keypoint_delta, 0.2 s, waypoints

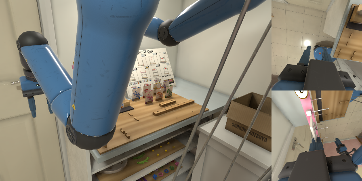R -154 140 876, -35 91 -24, 57 0 -82, 4. L -308 304 558, -8 99 8, 82 2 57, 42. Base. Camera 483, 1 37 93, 100 -2 0

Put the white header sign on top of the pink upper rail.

R495504505504501496499501504 L500500500 B500500500
